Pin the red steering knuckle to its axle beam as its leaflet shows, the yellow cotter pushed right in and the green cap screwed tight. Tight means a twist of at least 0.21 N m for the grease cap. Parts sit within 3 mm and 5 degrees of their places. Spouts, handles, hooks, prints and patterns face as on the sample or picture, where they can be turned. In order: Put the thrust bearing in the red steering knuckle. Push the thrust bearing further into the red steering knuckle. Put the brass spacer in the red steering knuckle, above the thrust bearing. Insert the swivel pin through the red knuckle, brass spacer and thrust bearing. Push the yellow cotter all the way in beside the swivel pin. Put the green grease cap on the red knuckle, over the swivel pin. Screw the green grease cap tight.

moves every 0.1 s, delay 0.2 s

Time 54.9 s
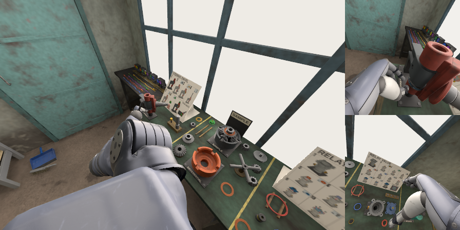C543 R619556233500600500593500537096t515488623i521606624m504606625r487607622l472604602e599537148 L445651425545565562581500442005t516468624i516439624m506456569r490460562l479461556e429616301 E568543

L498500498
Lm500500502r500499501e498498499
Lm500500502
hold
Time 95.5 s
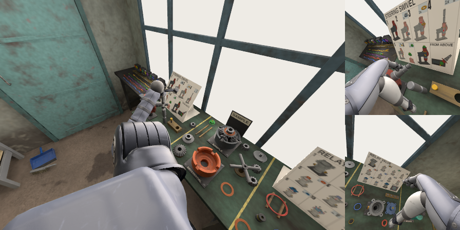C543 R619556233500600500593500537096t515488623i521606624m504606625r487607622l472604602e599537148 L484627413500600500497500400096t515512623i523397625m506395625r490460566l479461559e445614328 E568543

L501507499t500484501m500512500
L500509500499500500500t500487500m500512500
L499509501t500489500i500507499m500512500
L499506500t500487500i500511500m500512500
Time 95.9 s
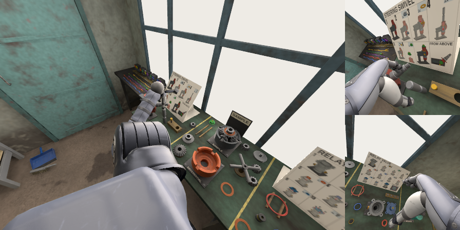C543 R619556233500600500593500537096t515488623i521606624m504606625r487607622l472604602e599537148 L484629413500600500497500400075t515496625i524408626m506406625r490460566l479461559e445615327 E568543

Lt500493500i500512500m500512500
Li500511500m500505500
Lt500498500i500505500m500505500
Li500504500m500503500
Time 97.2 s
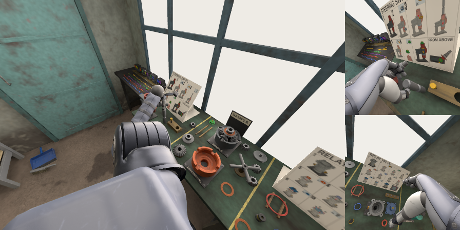C543 R619556233500600500593500537096t515488623i521606624m504606625r487607622l472604602e599537148 L484634414500600500497500400038t515479624i523426626m506426625r490460566l479461559e445616325 E568543

Lt500494500
L500501500t500495500i500506500m500505500
Lt500495500i500506500m500506500
Li500506500m500506500
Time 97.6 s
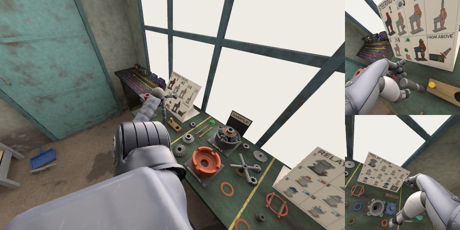C543 R619556233500600500593500537096t515488623i521606624m504606625r487607622l472604602e599537148 L484638414500600499497499400031t515476625i523430626m506429626r490460566l479461560e446617324 E568543

Lt500495500i500506500m500506500
Lt500498499i500503499m500501499
Lt502480494i499510497m500509496r500500498l500500498
Lt504464485i497518493m499516492r500500497l501500497
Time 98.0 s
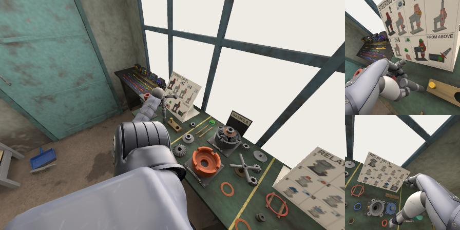C543 R619556233500600500593500537096t515488623i521606624m504606625r487607622l472604602e599537148 L484638414500600500497500400023t515473625i524436626m506435626r490460566l479461560e446617324 E568543

Lt506456477i496523490m499521489
Li496523490r500500497l501499497
Lt506457478i497525490m500521490r500500497
Lt505458478l500500498
Lr500500497l500500498
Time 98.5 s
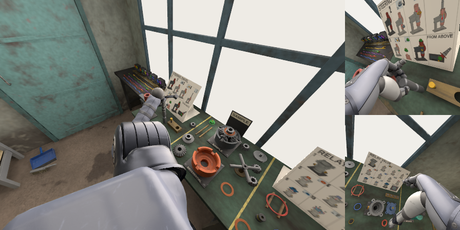C543 R619556233500600500593500537096t515488623i521606624m504606625r487607622l472604602e599537148 L484638414500600500497500400019t516470624i522435626m505436625r490460562l479460556e446617324 E568543

hold
Lm500522489r500500497l500499498
hold
hold
L500496500r499499499l500499498
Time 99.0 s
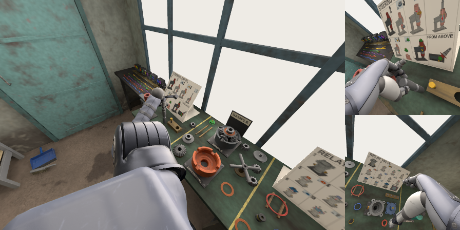C543 R619556233500600500593500537096t515488623i521606624m504606625r487607622l472604602e599537148 L484638414500600500497500400018t516470624i524436626m505436625r491460559l479460553e446617324 E568543

L500492500
L500485500
L500479500r500499499e496492507
L500481499
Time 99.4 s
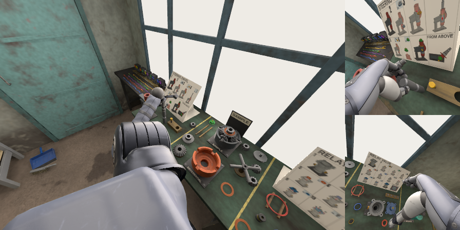C543 R619556233500600500593500537096t515488623i521606624m504606625r487607622l472604602e599537147 L484637413500600499497499400019t515470624i524436626m506436625r490459557l478459551e446617324 E568543

L500484499
L500489499r500498499
hold
hold
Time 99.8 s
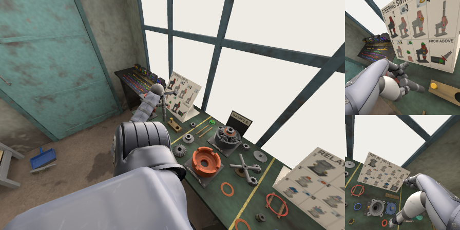C543 R619557233500600500593500537096t515488623i521606624m504606625r487607622l472604602e599538148 L484631413500600499497499400019t515470624i524436626m506436625r490458556l478459551e445615326 E568543

hold
hold
hold
hold
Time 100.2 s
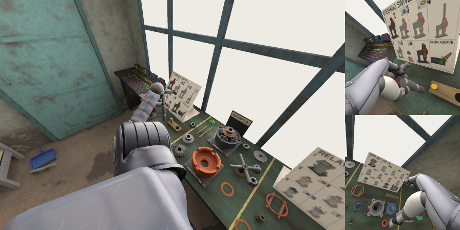C543 R619557233500600500593500537096t515488623i521606624m504606625r487607622l472604602e599538147 L484631413500600499497499400019t515470624i524436626m506436625r490457556l478459551e445615326 E568543

L500496498
hold
hold
L500496499
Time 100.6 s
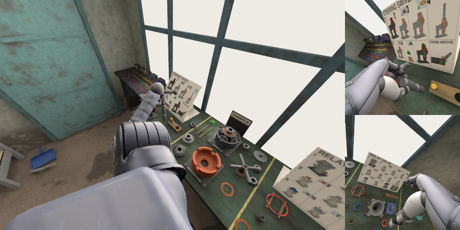C543 R619557233500600500593500537096t515488623i521606624m504606625r487607622l472604602e599538147 L484630413500600499497499400019t515470624i524436626m506436625r490457556l478459551e445615326 E568543

hold
L500493499
L498488499501501500500
L496478499501502500500
L493467499500502500500
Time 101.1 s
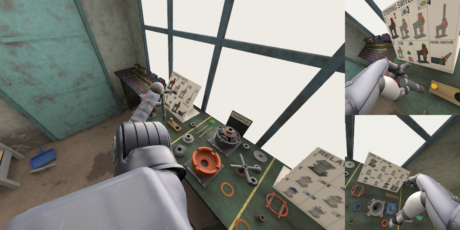C543 R619557233500600500593500537096t515488623i521606624m504606625r487607622l472604602e599538147 L484629413500600499497499400019t515470624i524436626m506436625r490457556l478459551e445615326 E568543

L491456499500503500500
L489451500500504500500
L486449502500504500500
L484449504500505500500
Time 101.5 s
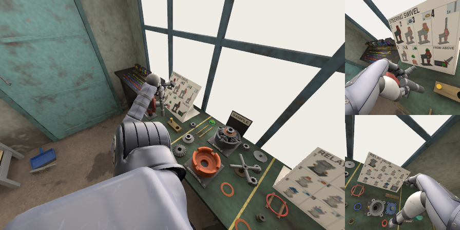C543 R619557233500600500593500537096t515488623i521606624m504606625r487607622l472604602e599538147 L480615413500600500493500400019t515470624i524436626m506436625r490457556l478459551e443611330 E568543

L483450507500505500500
L481451510501506500500e496472520
L479453513501506500500
L476457516500507501500
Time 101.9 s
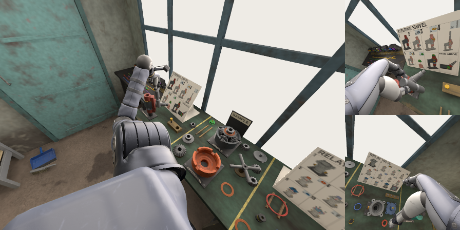C543 R619557233500600500593500537096t515488623i521606624m504606625r487607622l472604602e599538147 L473595416501600500486500401019t515470624i524436626m506436625r490457556l478459551e443602339 E568543

L473463521500508501500
L469471527501509500500
L470483527501509500500
L474497523501509500500
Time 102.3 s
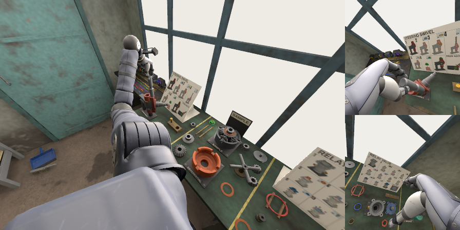C543 R619557233500600500593500537096t515488623i521606624m504606625r487607622l472604602e599538147 L462579425500600500474500403019t515470624i524436626m506436625r490457556l478459551e442588347 E568543

L482507516501507500500
L492510507
L498507500501501501500
L500502498
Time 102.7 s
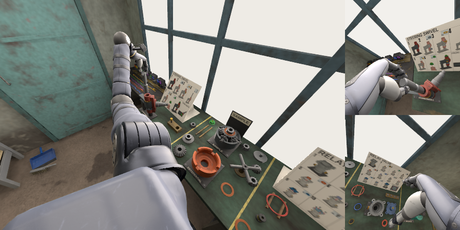C543 R619557233500600500593500537096t515488623i521606624m504606625r487607622l472604602e599538147 L453579434501600500463501407019t515470624i524437626m506436625r490457556l478459551e444580351 E568543

hold
hold
hold
L501499498501500500500
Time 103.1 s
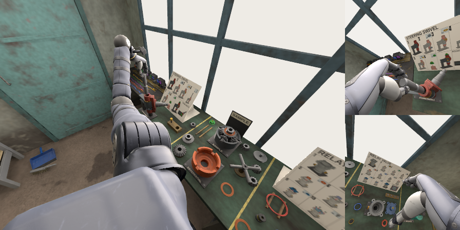C543 R619557233500600500593500537096t515488623i521606624m504606625r487607622l472604602e599538147 L452581434500600501463501407019t515470624i524437626m506436625r490457556l478459551e443582351 E568543

L501502497501500499500
L500504498
L500505498
L500505498
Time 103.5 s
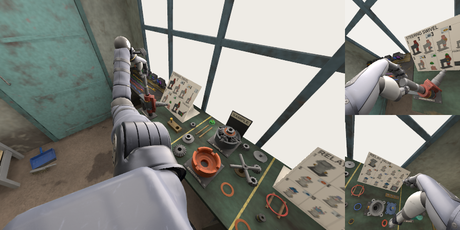C543 R619557233500600500593500537096t515488623i521606624m504606625r487607622l472604602e599538147 L452583434501600502463502407019t515470624i524437626m506436625r490457556l478459551e443583350 E568543

L500504498
hold
hold
hold
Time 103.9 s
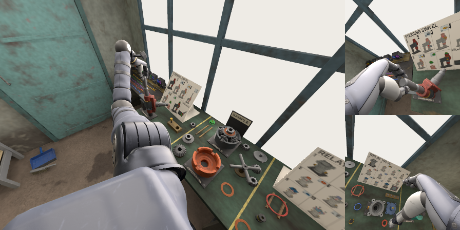C543 R619557233500600500593500537096t515488623i521606624m504606625r487607622l472604602e599538147 L452587434501600501463502407019t515470624i524437626m506436625r490457556l478459551e443586349 E568543

hold
hold
Lt504458478i496525488
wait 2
L501501498
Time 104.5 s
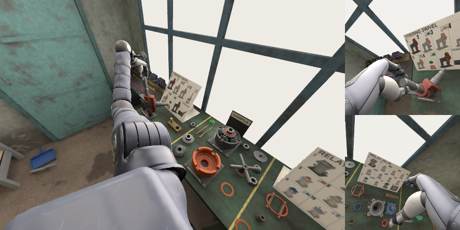C543 R619557233500600500593500537096t515488623i521606624m504606625r487607622l472604602e599538147 L452587434501600501463502407018t515470624i525438625m506436625r490457556l478459551e443586349 E568543

L501508498t507458478i494522490
L500513498e497509493
L500514499e496508493
L500512499
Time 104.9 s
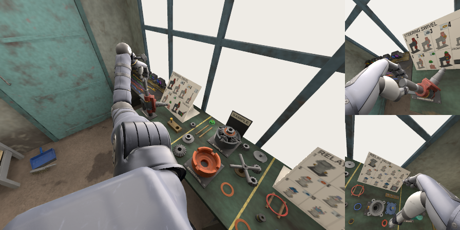C543 R619557233500600500593500537096t515488623i521606624m504606625r487607622l472604602e599538147 L452590434501600501463502407018t513470624i524438625m506435625r490457556l478459551e443587348 E568543

L500508498
L501507498
L501509498
L500515499
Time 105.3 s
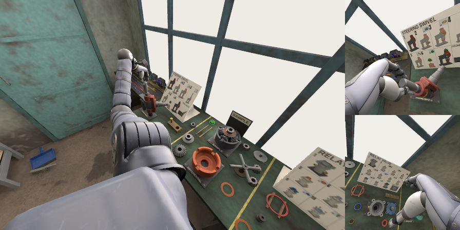C543 R619556233500600500593500537096t515488623i521606624m504606625r487607622l472604602e599537147 L452596434501600501463502407018t513470624i523438625m506435625r490457556l478459551e442590346 E568543

L500520499
L500523498
L500522498
L500517498t509458478
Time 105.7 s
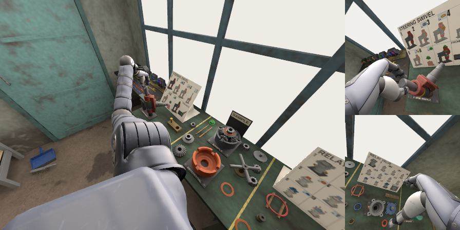C543 R619556233500600500593500537096t515488623i521606624m504606625r487607622l472604602e599537147 L453605434501600501463502407018t513470624i523438625m506435625r490457556l478459551e442594343 E568543

L500511498
L500507499
L500507499
L500506498
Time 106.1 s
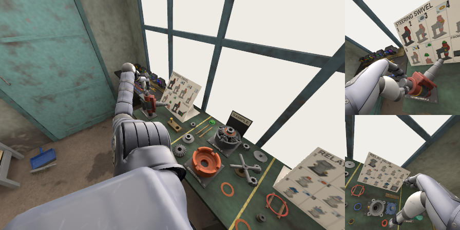C543 R619556233500600500593500537096t515488623i521606624m504606625r487607622l472604602e599537147 L453613434501600501463502407018t515470624i523437625m506436625r490457556l478459551e442599341 E568543

L500504498
L500501498
hold
hold
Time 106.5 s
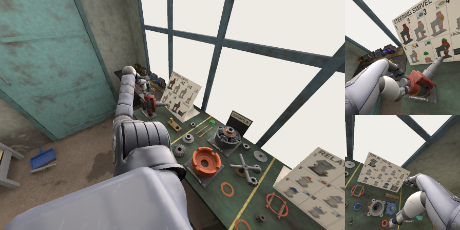C543 R619556233500600500593500537096t515488623i521606624m504606625r487607622l472604602e599537147 L452617434501600501463502407019t516470624i523437625m506436625r490457556l478459551e443601339 E568543

hold
L500498498t502477492i499513496m500512495
Lt499500500i500501500m500501500
L500497498t500502500i500499500m500499500
Lt500503500i499497500m500498500
Lt500506500i499495500m500496500r500501501l500500501
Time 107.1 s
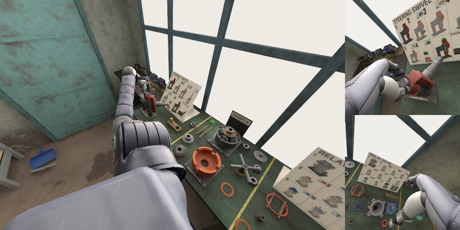C543 R619556233500600500593500537096t515488623i521606624m504606625r487607622l472604602e599537147 L452617434501600502463502407020t516471624i524436626m505435626r490457556l478459551e443601339 E568543

Lt500508500i500493500m500493500r500502504l500501503
Lt500505500r500501503
Li501497500m501497500r500502506l501502506
Lr500501504l500501504
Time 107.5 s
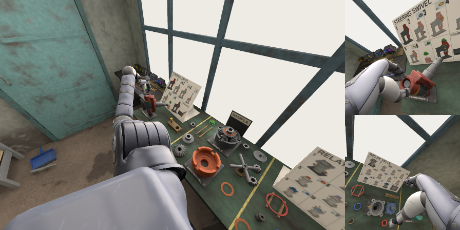C543 R619557233500600500593500537096t515488623i521606624m504606625r487607622l472604602e599538148 L452616434501600502463502407030t515476624i523432626m505431626r490458557l478459552e443601340 E568543

Lm501500500r500500504l500500503
Lr500500502l500500502
Lr500500502
Lr500500502
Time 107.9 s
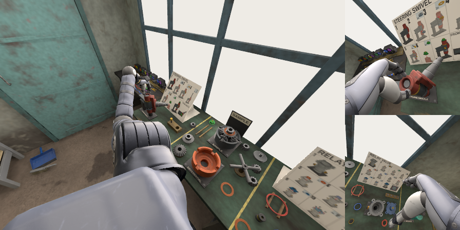C543 R619557233500600500593500537096t515488623i521606624m504606625r487607622l472604602e599538148 L452617434501600502463502407035t515478624i524429626m506428626r490459563l478460557e443601340 E568543

Lr500500502l501500501
hold
Lr500501501
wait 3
L500501501
hold
hold
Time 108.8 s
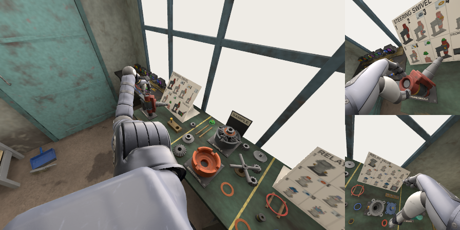C543 R619557233500600500593500537096t515488623i521606624m504606625r487607622l472604602e599538148 L452617434501600502463502407035t515478624i524429626m507428626r490460566l479461559e443601340 E568543

hold
L500493500
L501486500500499500500t500499500i500501500m500501500
L507482497500497500500t500495499i500503499m500503499r500500499
L515482493500494500500t500499500i500501500m500501500r499500500
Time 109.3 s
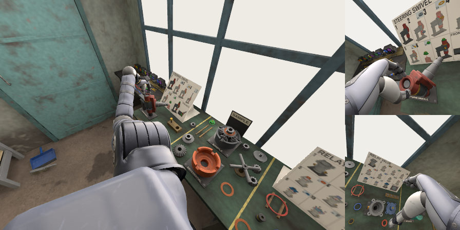C543 R619557233500600500593500537096t515488623i521606624m504606625r487607622l472604602e599538148 L452616434501600502463502407035t515478624i524429626m507428626r490460566l479461559e443600340 E568543

L527489486500490500500t500499500
L537497481500486500500
L542508477499483500500
L542516476499482500500
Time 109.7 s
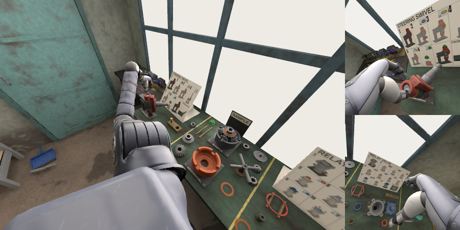C543 R619556233500600500593500537096t515488623i521606624m504606625r487607622l472604602e599538148 L459609431501600502472502404031t515476624i524430625m507430625r490460566l479461559e444601340 E568543

L540524476499482500500r501500500e509520486
L538529477499483499500
L535534478499483499500
L532538480499483500500
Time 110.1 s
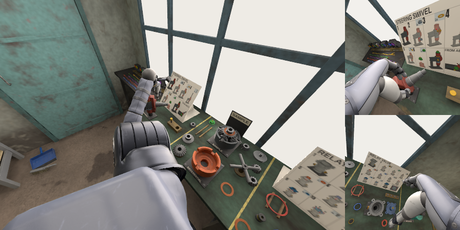C543 R619557233500600500593500537096t515488623i521606624m504606625r487607622l472604602e599537148 L477616421500600501498501400031t515476624i524430626m507430626r490460566l479461559e447610334 E568543

L529541482499484500500
L525542484499484500500
L521542487500486500500
L516539490500488500500
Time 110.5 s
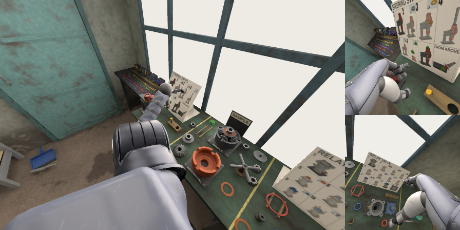C543 R619556233500600500593500537096t515488623i521606624m504606625r487607622l472604602e599537148 L491632412500600500523500403031t515476624i524430626m507430626r491460566l479461559e455619328 E568543

L509529494500493500500e508508491
L503518497e501503495
L500509499
hold
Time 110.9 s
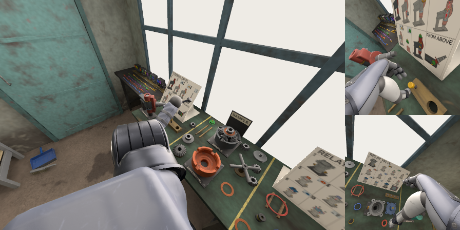C543 R619557233500600500593500537096t515488623i521606624m504606625r487607622l472604602e599537148 L498648408500600500539500408031t515476624i524430626m507430626r491460566l479461559e461625323 E568543

hold
hold
L499503501
L499507502500499500500
L499510502
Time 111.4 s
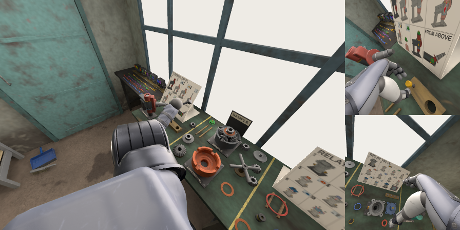C543 R619557233500600500593500537096t515488623i521606624m504606625r487607622l472604602e599538148 L498650407500600500539500408031t515476624i524430626m507430626r491460566l479461559e461625322 E568543

L500510502
L500510500
L500508500t500496500i500505500m500505500
L500505500m500506500
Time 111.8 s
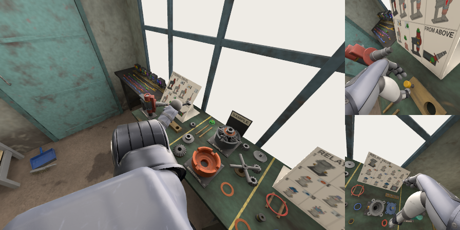C543 R619557233500600500593500537096t515488623i521606624m504606625r487607622l472604602e599538148 L498654408500600500540500408031t515476624i524430626m507430626r491460566l479461559e462626321 E568543

L500502500t500496500i500506500m500506500
L500501500t499496500i500506500m500506500
Li500506500m500506500
Lt500496500i500506500m500506500
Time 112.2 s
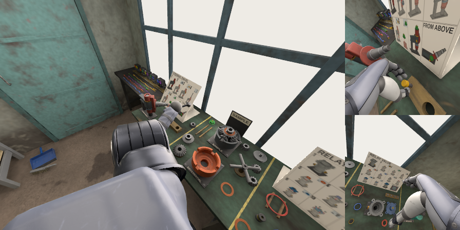C543 R619557233500600500593500537096t515488623i521606624m504606625r487607622l472604602e599538148 L498657408500600500540500408023t516473624i524435626m507435626r491460566l479461559e462626321 E568543

Lt500496500i500506499m500506499
Lt500501500i500506499m500504499
Lt500496499i499502499
Lt501487496i499504498m499505497r500499498l500500499
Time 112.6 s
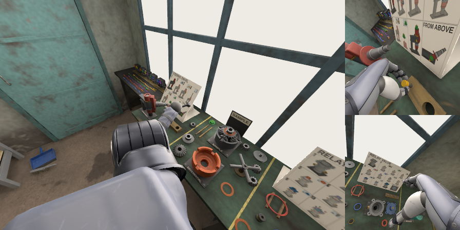C543 R619557233500600500593500537096t515488623i521606624m504606625r487607622l472604602e599538148 L498657408500600500540500408013t515470625i524442626m507441626r491460566l479461559e462626321 E568543

Lt502478493i498507497m499508496r500500497l500500497
Lt502477492i498509496m499509495
Lt502479493i498510497m499510496r499500497
L500498499i498511496r499500497l501499498
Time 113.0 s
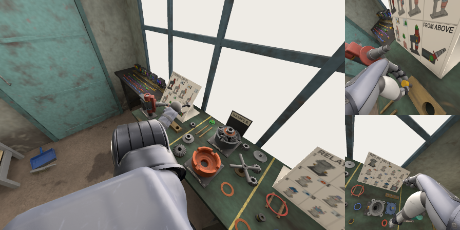C543 R619557233500600500593500537096t515488623i521606624m504606625r487607622l472604602e599538148 L498657408500600500540500408011t515468624i524443625m506443625r491460564l479461558e462626321 E568543

L500493500r500500497l501499498
L500486500r500500497l501499498
L500478500500500499500r500499497l500500498
L499473499500500498500
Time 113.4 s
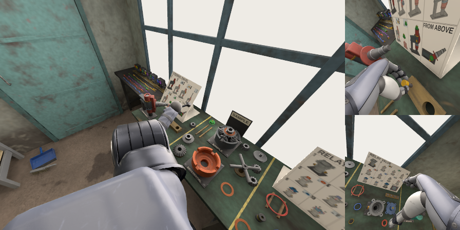C543 R619557233500600500593500537096t515488623i521606624m504606625r487607622l472604602e599538148 L498656408500600500540500408009t515467624i524443625m505443625r490460561l479460555e462626321 E568543

L495477498502498493500r500499497l500500498
L491485497504496488500
L488491496505495485500e492507481
L487492496506495484500r500499499l500499499
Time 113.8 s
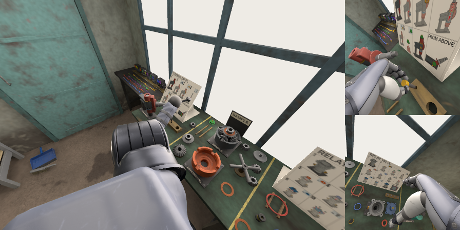C543 R619557233500600500593500537096t515488623i521606624m504606625r487607622l472604602e599537148 L497646408505600502541500409009t515467624i524443625m505444625r490459558l479460553e461625322 E568543

L485493495506495484500
L483494495506495484500
L481494495507495484500r499499499
L478494494507494484500
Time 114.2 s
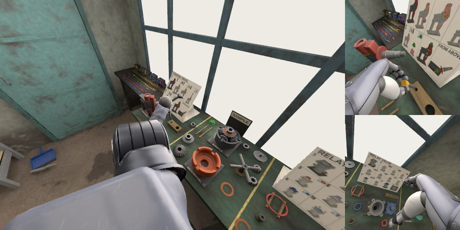C543 R619557233500600500593500537096t515488623i521606624m504606625r487607622l472604602e599538148 L492642407527596511547497412009t515467624i524443625m505444625r490458556l478459551e459629313 E568543

L475495494506494484500
L473496494506495483500
L469497494506495483500
L466497494506495484500
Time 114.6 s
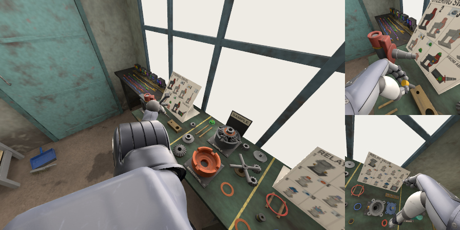C543 R619557233500600500593500537096t515488623i521606624m504606625r487607622l472604602e599538148 L484639405548585523553493416009t515467624i524443625m505444625r490457556l478458551e458632301 E568543

L463498495506495484500e490499479
L460500495506495484500
L456501496506494484500
L453501498507494483500
